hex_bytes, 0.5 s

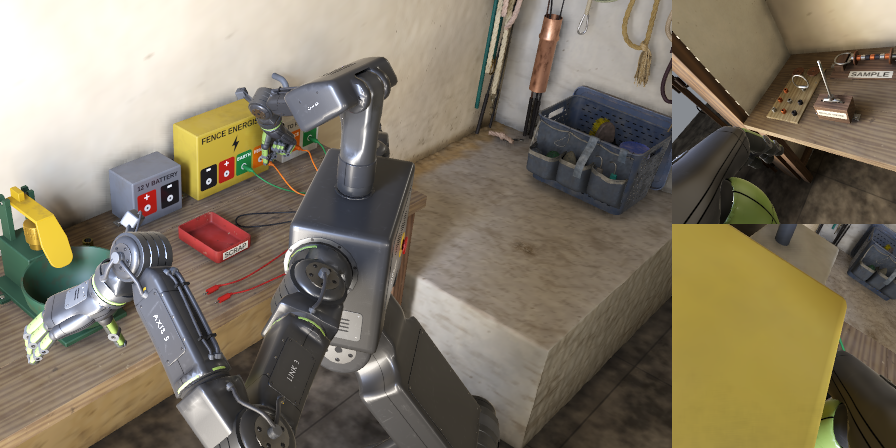R -97 1125 2022, -23 97 -2, 66 17 73, 0, tips 13 35 124, 16 56 126, 7 45 63, -10 43 56, -22 42 51. L -317 858 947, -1 98 17, 99 -1 13, 96, tips 15 12 123, 21 -106 124, 4 -106 125, -13 -107 122, -28 -104 102. Base. Camera 1181, 4 55 84, 100 -8 0

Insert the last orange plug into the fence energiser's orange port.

8177F0808800800800FFF800800800800800800800800800800800800800800800800800800800800800000800800800800800800800800800800800800800800800800800800
